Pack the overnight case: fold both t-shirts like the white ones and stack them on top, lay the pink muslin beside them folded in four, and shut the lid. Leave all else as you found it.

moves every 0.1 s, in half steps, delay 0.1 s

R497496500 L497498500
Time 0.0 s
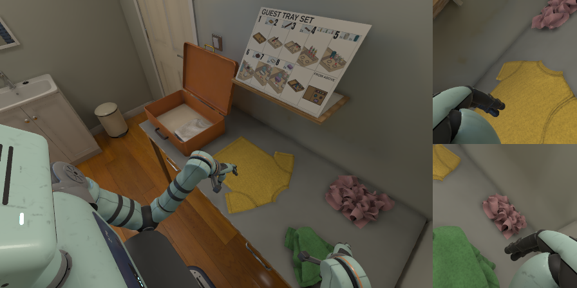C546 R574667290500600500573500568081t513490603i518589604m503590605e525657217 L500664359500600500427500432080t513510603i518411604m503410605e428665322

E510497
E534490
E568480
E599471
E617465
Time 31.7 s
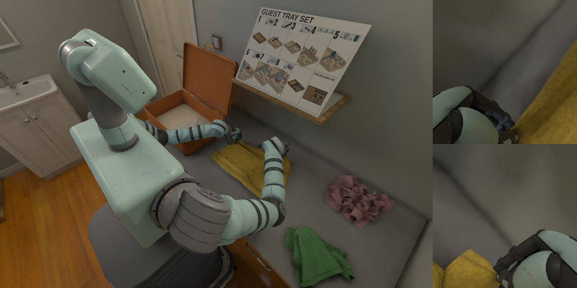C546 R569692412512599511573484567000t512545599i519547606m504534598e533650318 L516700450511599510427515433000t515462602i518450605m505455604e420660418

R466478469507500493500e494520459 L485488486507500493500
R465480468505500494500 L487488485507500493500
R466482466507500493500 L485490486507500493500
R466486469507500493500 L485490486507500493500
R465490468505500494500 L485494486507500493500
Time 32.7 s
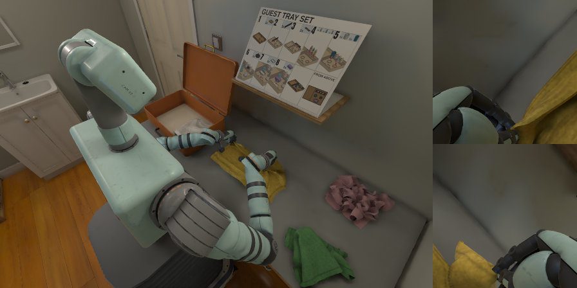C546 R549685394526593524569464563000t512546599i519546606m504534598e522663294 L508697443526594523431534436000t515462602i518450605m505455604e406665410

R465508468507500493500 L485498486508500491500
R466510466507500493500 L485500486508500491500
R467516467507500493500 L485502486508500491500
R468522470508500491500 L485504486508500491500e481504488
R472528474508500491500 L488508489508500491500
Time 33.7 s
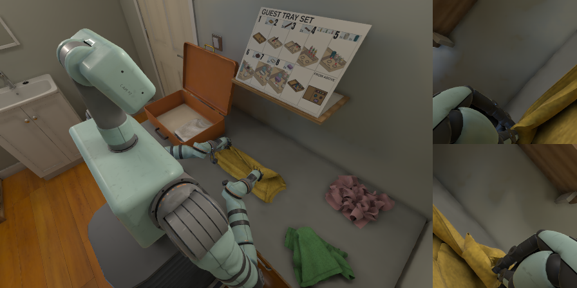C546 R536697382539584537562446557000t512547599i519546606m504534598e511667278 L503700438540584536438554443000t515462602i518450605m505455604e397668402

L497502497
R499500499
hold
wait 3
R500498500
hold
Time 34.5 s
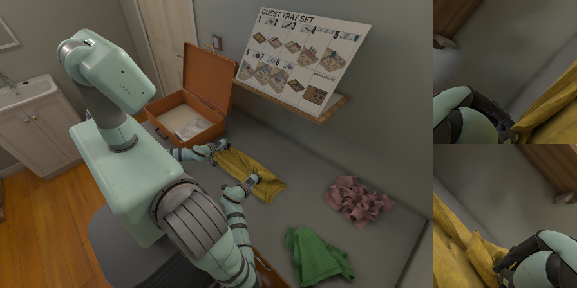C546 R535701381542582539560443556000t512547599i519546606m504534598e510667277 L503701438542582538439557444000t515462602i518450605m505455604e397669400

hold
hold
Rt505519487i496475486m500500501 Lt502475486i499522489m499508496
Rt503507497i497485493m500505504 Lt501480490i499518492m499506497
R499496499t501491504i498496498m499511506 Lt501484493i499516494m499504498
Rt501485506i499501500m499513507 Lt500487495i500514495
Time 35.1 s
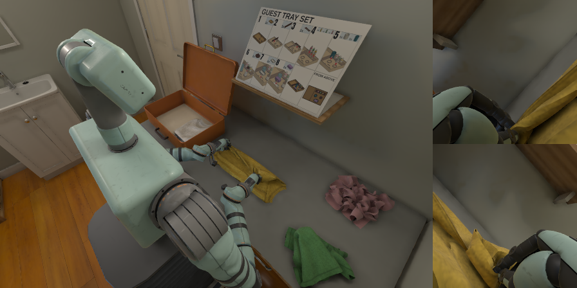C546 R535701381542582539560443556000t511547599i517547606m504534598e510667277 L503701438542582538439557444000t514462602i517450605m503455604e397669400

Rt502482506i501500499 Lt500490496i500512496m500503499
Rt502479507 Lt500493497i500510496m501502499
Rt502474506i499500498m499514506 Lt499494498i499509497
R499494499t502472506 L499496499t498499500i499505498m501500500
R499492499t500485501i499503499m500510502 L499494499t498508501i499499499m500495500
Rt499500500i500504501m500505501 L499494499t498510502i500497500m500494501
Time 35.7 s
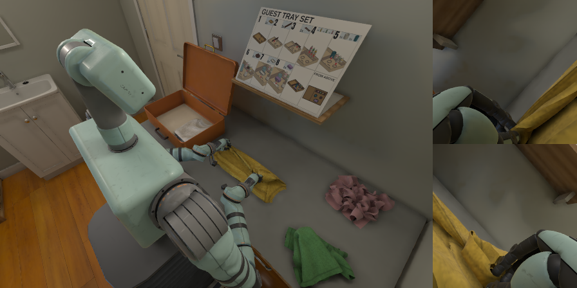C546 R535701381542582539561443556011t514524605i518548604m503547604e510667277 L503701438542582538440557444000t515464603i518451606m504454605e397669400

R497492497t499504499i500505501m500505501 L497494497t498511501i500496500m499494500
R497492497 L497492497i500495500m500495500
R496492496t499500499i500504500m500505500 L496492496t500505500i500496500m500496500
R494492495i500503500 L493492493t500504500i500496500m500497500
R484490485499500501500t499497500i500504500m500504500 L485490486499500501500t500504500i500496500m500496500
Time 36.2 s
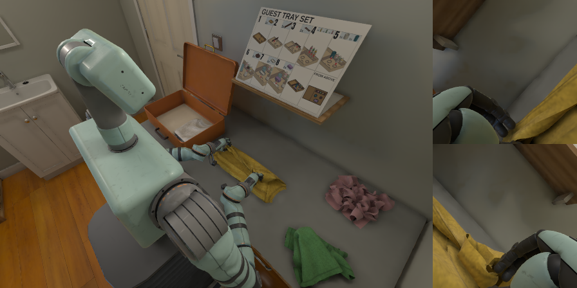C546 R534699380542582539561443556020t513523605i518555605m503555605e510667276 L502700437542582538440557444018t512476605i518445605m504445605e395669399

R469488472496500504500t500497500i500503500 L472490474496500504500
R465484468493498507500t500496500i500504500m500504500 L465488468493502507500t500504500i500496500m500496500
R469482472492496509500 L466486469493504510500
R477482481490492507500e511492483 L471484476493508510500
R484480491490486507500 L477482481492516512500
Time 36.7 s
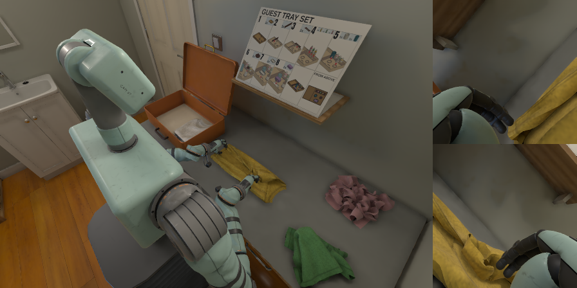C546 R527697374537586535562449559028t513519604i518560605m503560605e506667271 L495698431538586534436551443027t512481605i518441605m504440605e389668398

R487476499490480507500 L478480485491522513500
R487474505490478507500 L478478488491526513500
R486472509490478507500 L480474492492526512500e476458573
R484470512489478509500 L481472497492524512500
R485470511490480507500 L484474499492522512500
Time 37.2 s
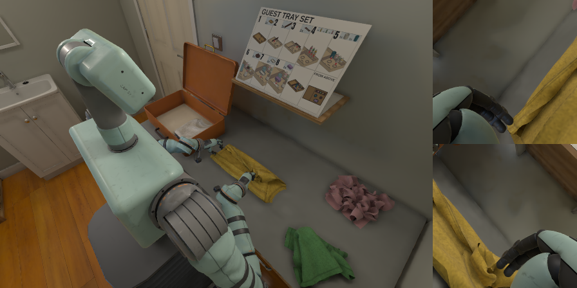C546 R523690374523592532552461576030t513518604i518560605m503561605e517662270 L488692426533593519419538456029t512481605i518440605m503440605e380658415

R489476509495484506500 L489478500495516509500
R493484505497490503500 L494484500497510506500
R497492500
R499496499
hold
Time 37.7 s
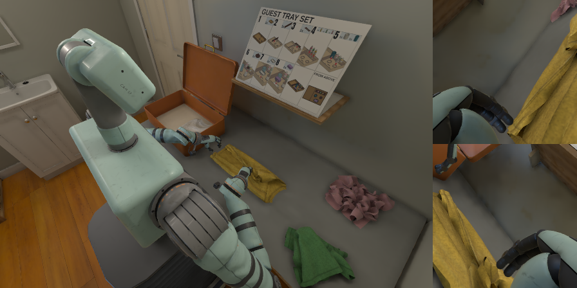C546 R520686376517594530546466582030t513518604i518560605m503561605e521661272 L486689426529595512412531463029t512481605i518440605m503440605e380653422

hold
R512498511496494502500 L500498497499506501500
R524498524494486503500 L500498497497514506500
R534498534492478503500e569462534 L499500499498520509500
R540496539489474503500e581448542 L499500499498524509500
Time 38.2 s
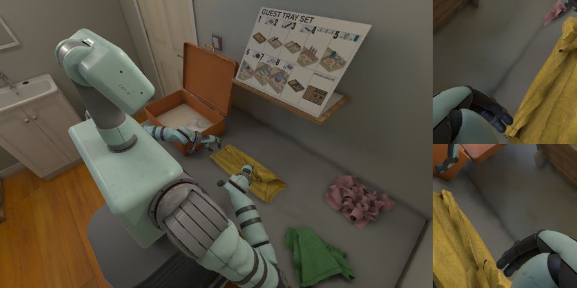C546 R523687380514595528540469586030t513518604i518560605m503561605e526659275 L486689426527596510409528470029t512481605i518440605m503440605e380651425

R541496541487472505500 L499502499496526510500
R537496539487470505500 L499500499496526510500
R535494535487470505500 L498500496496526510500
R533496533487472505500 L498502496498528511500
R533500533486472503500 L497502497499528513500
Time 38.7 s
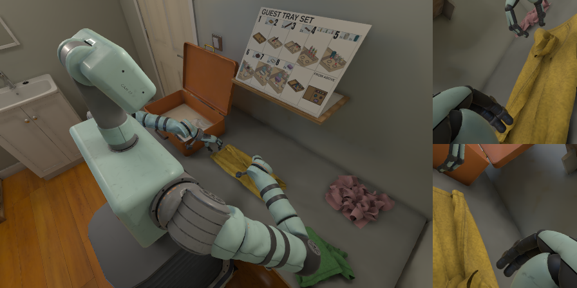C546 R535687392503598517513482598030t513518604i518560605m503561605e548640290 L486691425518598501402518495029t512481605i518440605m503440605e385637440

R533502533486472501500 L499502499501528514500
R531506531486472501500 L500502497501528514500
R527512530486472501500 L498502496501528514500
R522514523487472499500 L497502497501528514500
R513520515487474499500 L500500497502526513500
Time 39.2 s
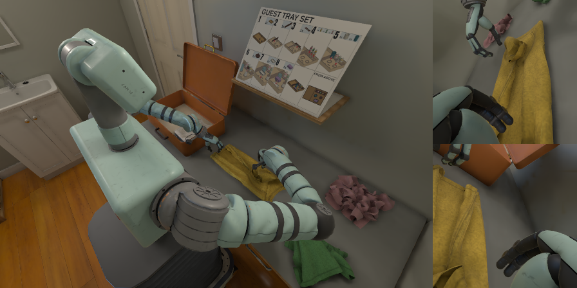C546 R543690399500600505489495599030t513518604i518560605m503561605e555628303 L485692425506600499402506519029t512481605i518440605m503440605e392627447

R503532506492482500500 L500498497502518510500
R494542495497492500500
R484534482 L500496497500502500500
R472516471
R462506462
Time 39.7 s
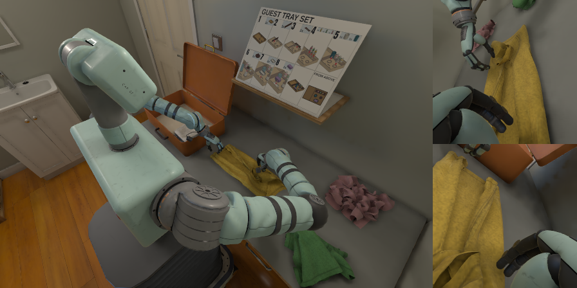C546 R541699398500600500478500598030t513518604i518560605m503561605e553629307 L485693425501600500405501530029t512481605i518440605m503440605e397622450

R456502457
R456500454
R457498452
R458498456
R462494462
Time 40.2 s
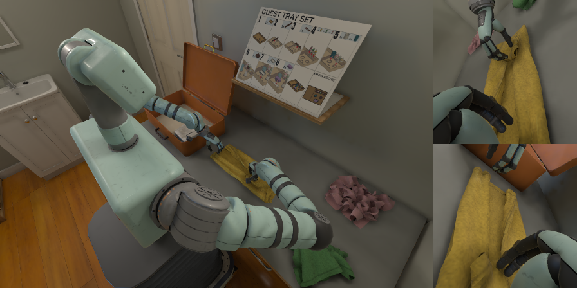C546 R530700387500600501479499598030t513518604i518560605m503561605e553631298 L485693425501600499404501530029t512481605i518440605m503440605e397622450

R466478472
R471462481
R474458495
R480460507
R482464516
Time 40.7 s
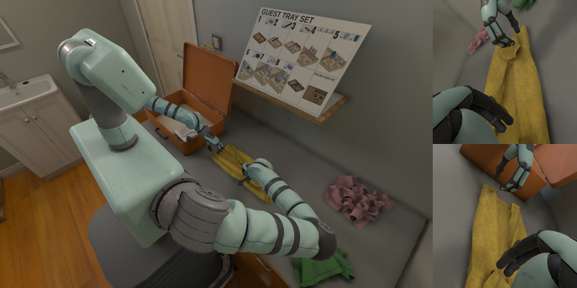C546 R522692382500600500479500598030t513518604i518560605m503561605e553632293 L485693425501600499404501530029t512481605i518440605m503440605e397622450

R481470523
R479472532
R478476539
R478478548
R478480553
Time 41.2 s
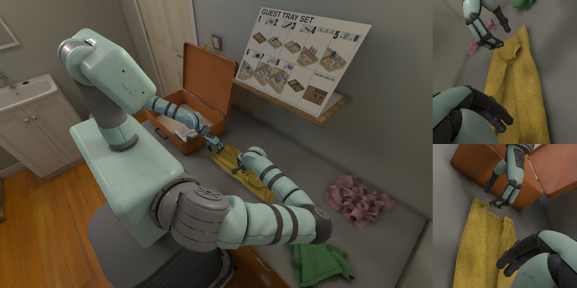C546 R516685393499600500478500598030t513518604i518560605m503561605e553630304 L485693425501600500404501530029t512481605i518440605m503440605e397622450

R479484562
R482488567
R487492559
R491494543
R495496520
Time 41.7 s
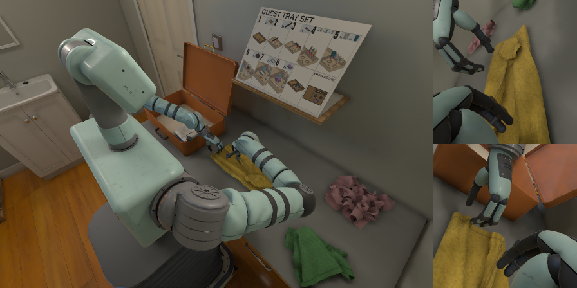C546 R512683408499600500478500598030t513518604i518560605m503561605e549630318 L485693425501600499404501530029t512481605i518440605m503440605e397622450

R499496504
hold
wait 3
R500498497
R501498496
hold
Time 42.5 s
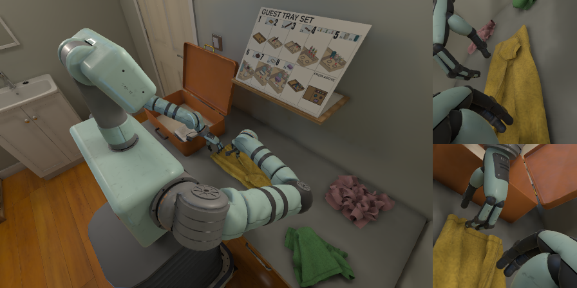C546 R512683410499600500478500598030t513518604i518560605m503561605e548630320 L485693425501600499404501530029t512481605i518440605m503440605e397622450

hold
hold
R495498517500498500500 L498496496500502500500
R490498540500496500500 L500498494500504500500
R487502559500494500500 L500498494501506501500
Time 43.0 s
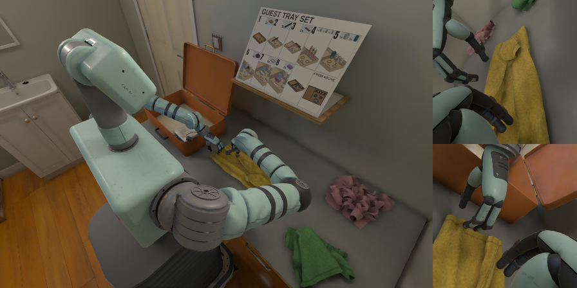C546 R512683413499600500477500597030t513518604i518560605m503561605e548630322 L485692425501600499405501531029t512481605i518440605m503440605e397622450

R486506569501492499500 L500498494501508501500
R485508567501490499500 L500498494500510500500
R486510560500492500500 L500500494500510500500
R488514551501492499500 L498500493500508500500
R491518546501492499500 L500500492500508500500
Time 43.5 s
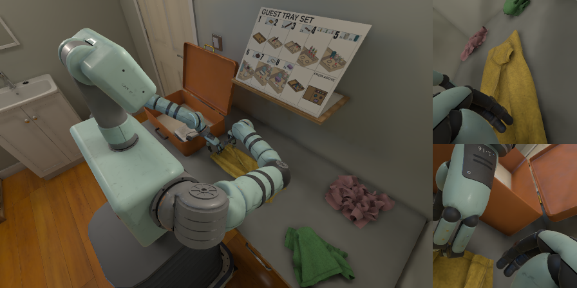C546 R508687432500600499469501595030t513518604i518560605m503561605e535628341 L485693424500600500408500539029t512481605i518440605m503440605e399621451

R490520537503492500500 L500502494500508500500
R491522530503490500500 L501504496500508500500
R492524520501492499500 L501504496500508500500
R493528510501494499500 L500508497501508501500
R496538504 L498522496
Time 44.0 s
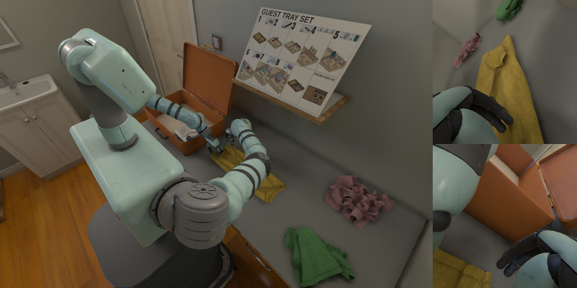C546 R506693440500600500462500593030t513518604i518560605m503561605e525629348 L485695423500600500411500545029t512481605i518440605m503440605e401621451

R497544500e463508517 L498536496
R497538497500500500500e465502517 L500534497
R500528497e471500514 L500524497
R500514497 L498514496
hold
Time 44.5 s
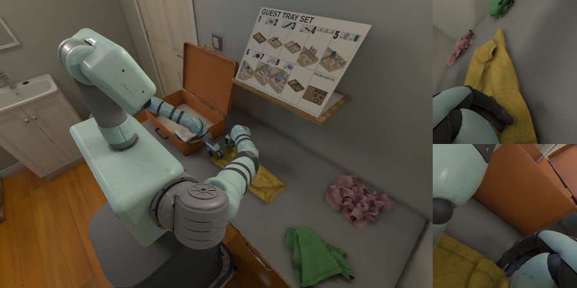C546 R505704440500600500461500592030t513518604i518560605m503561605e516631352 L485703423499600500411499546029t512481605i518440605m503440605e402625449

hold
hold
hold
Li500499501m500499501
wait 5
R498500496 L500502497
R498504496 Li501499500
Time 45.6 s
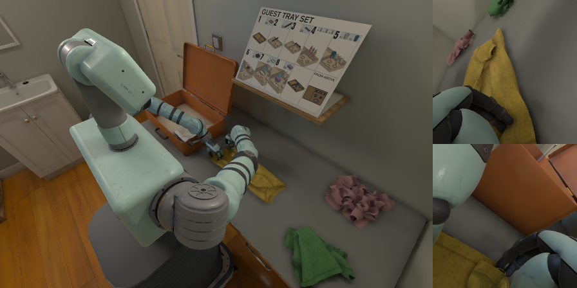C546 R505704440500600500461500592030t513518604i518560605m503561605e515631353 L485704423500600500411500546029t512482605i518440606m503439606e402626449

R498506496
L500502497
R500502497 Li500499500
R500502497 Lm500499500
Li500498500
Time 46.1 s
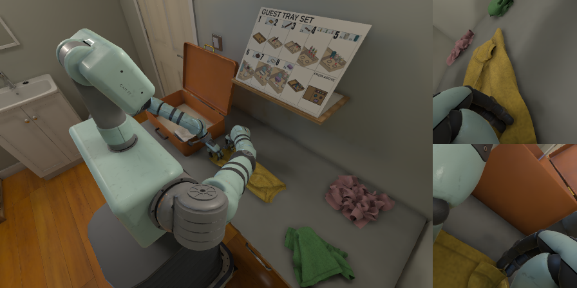C546 R505704440500600499461501592030t513518604i518560605m503561605e514631353 L485704423500600500411500546029t512482605i518440605m503440605e403626449

Rt500503500i500498500m500497500 Lt500497500i500502500m500502500
R500500494t500509499i500495499m500497499 Lt501489498i500507499m500504499
Rt502524493i499485496m501492497 L501502499t502477493i499515496m500508498
Rt504536485i499478492m501488496 Lt503472490i499519494m500510497
Rt504533484i499479492m500488496 L499500499t503478490i499517494m500509497
R498500496t503523488i500484493m500491497 Lt502484492i500513495m500508498
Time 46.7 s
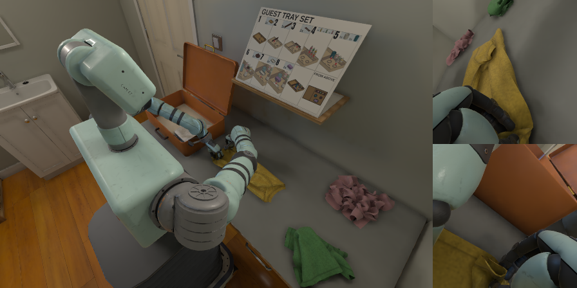C546 R506705440500600500461501592001t514536600i517548602m504551602e514632353 L485704423500600500411500546001t514463600i517451603m503448603e403626449

Rt503519491i501486495m500495499 L500500497t502489495i500511496m500504499
R500500494t503514494i503489496m500497500 Lt501495498i500507498m500501500
R501502496t502508497i503492498m500498500 L500500497t500498500i500505499m500501501
Rt500503500i501494499m500498501 Lt500501501i500503500m500500501
Rt500501501i500495500m500499501 Li500503500
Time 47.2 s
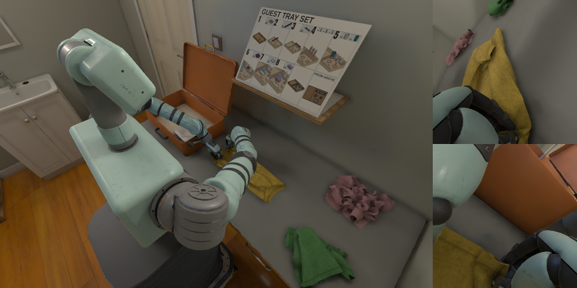C546 R506705440500600500461500592000t514537601i517549604m503549603e514632353 L485704423500600500411500546000t514463601i517451604m503450603e403627449

Rt500500501i500496500 L500502497m500501501
R500502494t500503500i500494499m500498500 Lt500496499i500505499m500501500
Rt501511496i499489496m500495499 L500502497t501485493i499512495m501505498
R500502494t501515493i499486494m500494498 Lt503473485i499520490m501509496
R501500493t501514494i499487495 Lt503474485i499519490
Rt502516492i499485494m501494497 Lt504473484i499521489m500509496
Rt504527484i499478489m501489495 L500502497t504471482i499523488m500510495
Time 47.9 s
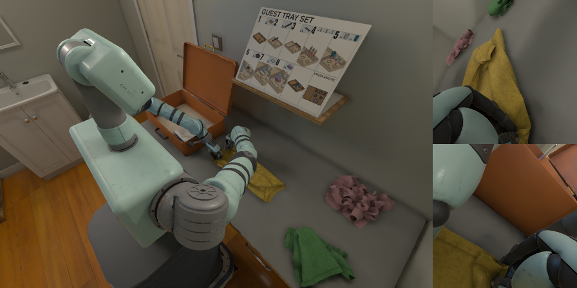C546 R506704440500600500461500592000t514536602i517549605m503548604e515632352 L485704423500600500411500546000t514464602i518452604m504452603e403627449

Rt505530481i499475487m501488494 Lt504471481m500511495
Ri500475486 L500502494t504470481i498524487
Rt505530480i499474486m501487494
R500502494 L500502497i498525487m501509496
Rt504531480m499487493
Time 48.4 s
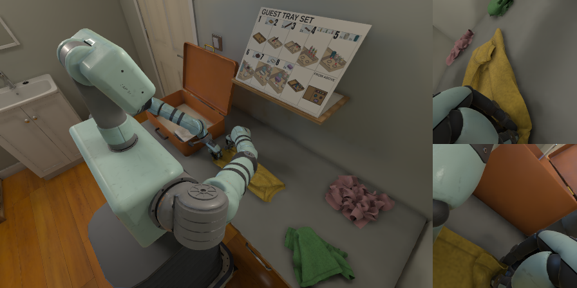C546 R506704440500600500461500592000t515537602i518548605m507548605e515632352 L486704422500600500411500546000t514463602i518452605m502456603e403627449

Lt504470480i498525486m502509496
Lt504469480i498526486
hold
Lm500509495
Rm499487493 L500500497
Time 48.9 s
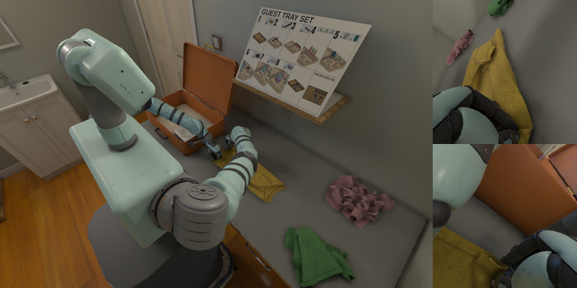C546 R506704440500600500461500592000t514537602i517549605m505547605e515632352 L486704422500600500411500546000t515463602i518453605m505456603e403627449

R503492494501500501500 L501492496
R505480491503500503500 L504480496503498503500t503468479
R508466488504502504500i498472485m501496499 L507466493504498504500m500510495
R511454485506502505500t505529481 L509456487506498505500
R511452483507500507500 L512452481506496505500i498527485
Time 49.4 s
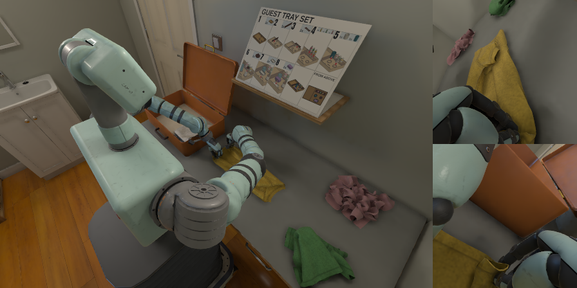C546 R507700439498600503462497593000t513540601i518549606m503537600e521632349 L486699422497600502411497545000t516463602i518452605m506456604e404625450

R513456480507500507500i497471484m501496498 L513454480504498504500
R517458475505502507500t506528481 L517458478504498504500t502468479
R522460474505502507500 L522462474506498505500
R524464471506500505500 L526466472506498505500
R526468469506500505500 L526468469504498504500
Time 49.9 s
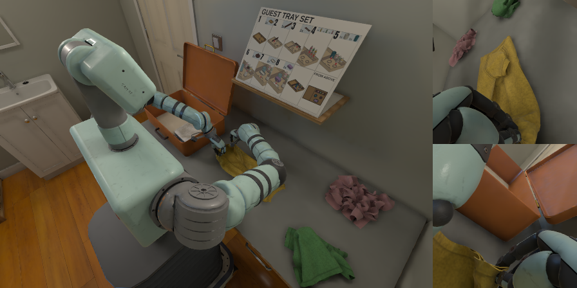C546 R512689434492599508463489592000t512543601i519549606m503538601e535629340 L491688416493599507410490543000t517463603i518453606m507456604e409621451

R526470469505500507500 L526470469504498504500
R526472469505500507500i496471484 L527472468506500503500
R527474468506502505500e531490463 L528474466506500503500
R528478466504502504500m501495497 L528476466504498504500
R524482471503500503500 L523482472503498503500
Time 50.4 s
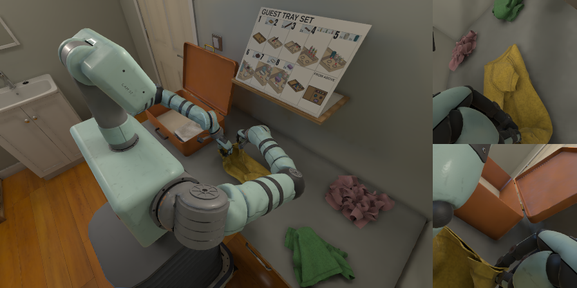C546 R520681425487598514465482592000t512543601i519548606m503537601e546626328 L500681407488599512410484541000t517463603i518453606m507456604e423619450

R516488479503500503500t506527481 L516488479
R507492490 L507492487501500501500
hold
hold
hold
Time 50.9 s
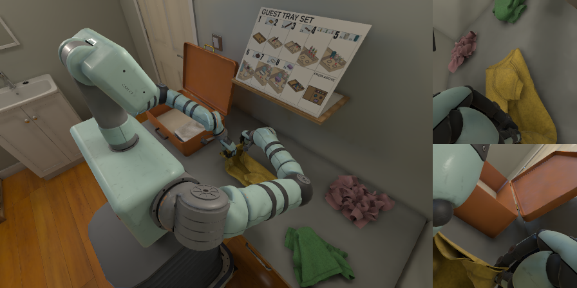C546 R522680422486598515465481592000t513543601i520548606m504537601e548626324 L502679405487598513410483540000t517463603i518453606m507456604e427619449

hold
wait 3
R497496497
hold
hold
R507494490501500501500 L507494490
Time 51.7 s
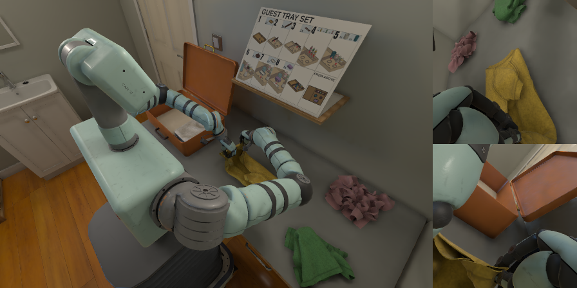C546 R522680422486598515465481592000t513543601i520548606m504537601e548626324 L502679405487598513410483540000t517463603i518453606m507456604e427619449

R516488482503500503500 L515488481501498501500
R524484473504500504500 L524484471506498503500
R531484466503500506500 L530484465506498503500
R534486463503500506500 L532486462504498504500
R534488463506500505500 L532488462504498504500
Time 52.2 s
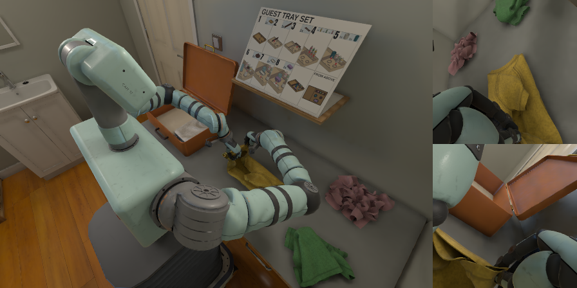C546 R529676416483597518466477591000t513543601i520548606m504537600e552626316 L508676397485597516410479538000t517463603i518453606m507456604e438618445

R532494465506502505500 L531492463506498503500
R532496465504502504500 L529496462504498501500
R532498465504500504500 L530496462504498501500
R532500465504500504500 L531498463504500504500
R534500463504500504500 L531500463504500504500
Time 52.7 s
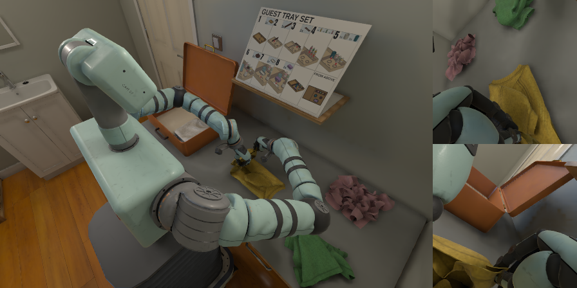C546 R538676407479595523468471590000t513543601i520548606m504537600e554628306 L516676388482596520410475536000t517463603i518453606m507456604e449618439

R534500463504500504500 L532500462504498501500
R532502465505502507500 L531502463504498501500
R531506466505502507500 L528506463506498503500
R531510466504500504500 L528510463506498503500
R531514466504500504500 L530514465506498503500
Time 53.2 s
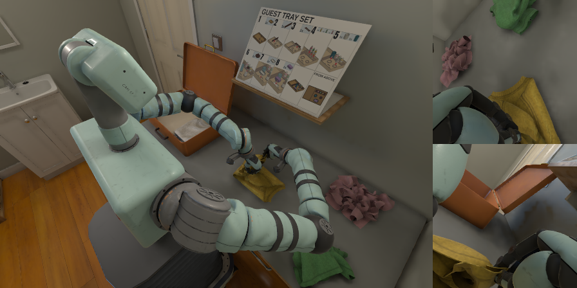C546 R548678397474593527470466589000t513543601i520548606m504537600e553632297 L526678378478594524410471533000t517463603i518453606m507456604e461617428

R530518468506502505500 L528516466504498504500
R527520471506502505500 L526518469504498504500
R526524472506500505500 L523522469506498503500
R526528472506500505500 L523528469506498503500
R522532476506502505500 L520532475506498503500
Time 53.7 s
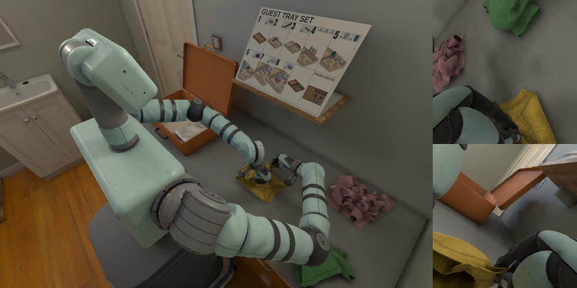C546 R556684389470590532473459587000t513543601i520548606m504537600e550638291 L534684369473592528411465530000t517463603i518453606m507456604e470619415

R518536481506502505500 L516534479506498503500e520506448
R516538485505502507500 L511538483507500504500e520500448
R512540490506502508500 L508538486507500504500e515508448
R505534494506500505500 L505532491504498501500e507514460
R501522496 L501522496503498500500
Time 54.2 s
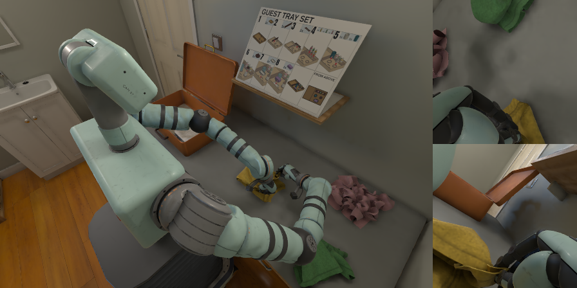C546 R561695385464585538477452585000t513543601i520548606m504537600e545644294 L538695365469589534413459526000t517463603i518453606m507456604e475622400

R499508499500500500500 L499510499
R497500500
hold
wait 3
L496496502
R496496502 L494496503
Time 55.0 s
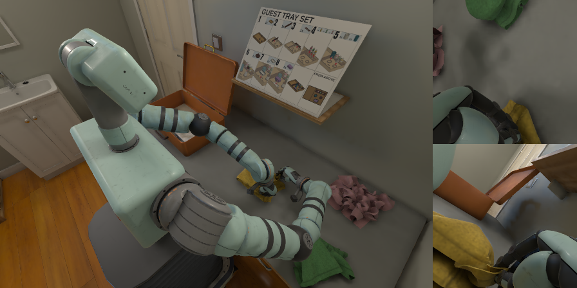C546 R561697384463585538477452585000t513543601i520548606m504537600e544646296 L538697364468589534412459525000t517463603i518453606m507456604e476623397

hold
L496498499501500501500
hold
L497496500
hold
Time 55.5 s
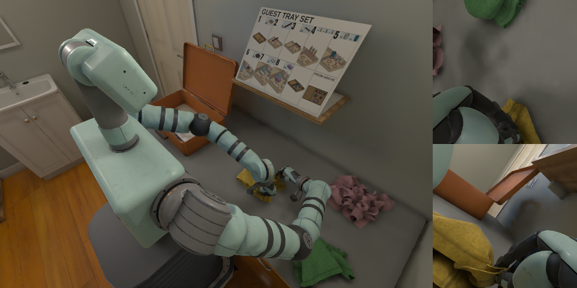C546 R561697385463585538477452585000t513543601i520548606m504537600e543646296 L538697364468588535413458525000t517463602i518453606m507456604e476623397

Rt505524484i496474486m500497498 Lt501471482i498525487
Rt502511494i497483492m500502501 Lt499483492i499516493m498506497
Rt500495502i498495498m500508504 Lt496499500i499505498m497499500
Rt500489503i499498499m500511505 Lt495505502i498500500m497496501
Rt500485504i502500499m500514506 Lt493509502i495497500m498492502
Rt499485503 L499496499t495509501i497497499m498493501
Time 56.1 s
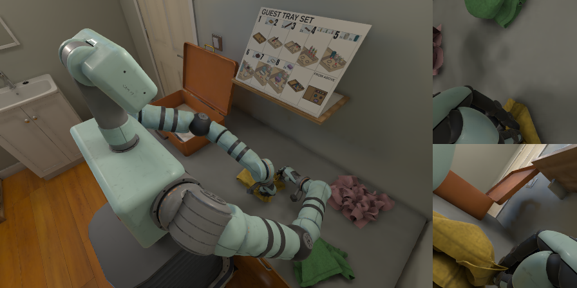C546 R561697385463585538477452585000t514537603i518549606m504543603e543646296 L538697365468588535413458525000t515466604i518453606m504454605e476623397

R499496499t499491501m499505501 Lt498505500i499498499m499497500
Rt500498500 Lt500501500i500499500
Rt500499500i500503500m499503500 Lt501502500i501497500m501498500
R499496499 L499498499m501498500
R500496497t500497500i500505500m500505500 L500498497t501504500i501495500m501496500
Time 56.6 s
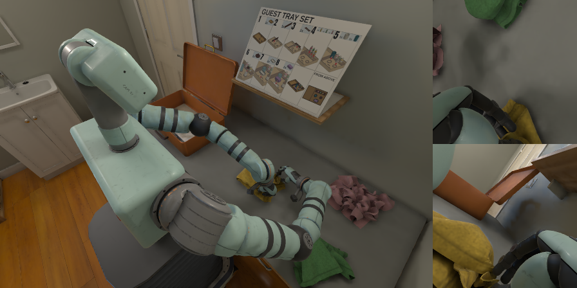C546 R562697384463585538477452585011t513527605i518550605m503550605e544646296 L538697364468588535413458525010t512472604i517450605m503449605e476623396

R498496496 L500496497t500503500m500497500
R498496496t500496500i500505500m500505500 L498496496t500505500i500495500m500495500
R501496496 L500496494
R503494494t500495500i500504500m500504500 L503496494t500505500i500496500m500496500
R504494493i500503500m500503500 L504494493t500504500i500496500m500497500
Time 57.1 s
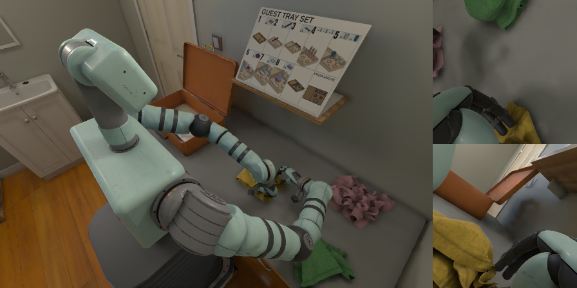C546 R562697383463585538477452585022t513523605i518557605m503557605e544645295 L539697363468588535413458525022t512478604i518443605m504443605e476623395

R512490484t500496500i500503500m500503500 L511490485m500497500
R526482469t500498500e502498489 L516488479
R524482468e501500490 L509490484
hold
R500496497
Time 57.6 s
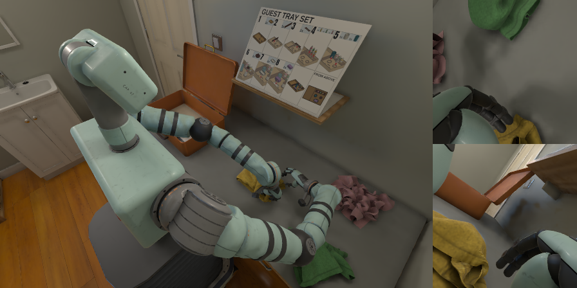C546 R568695377463585539477452585030t513518605i518560605m503561605e544645293 L542696359468588535413458525029t512481604i518439605m504439605e477622388

R497496503
hold
hold
hold
hold
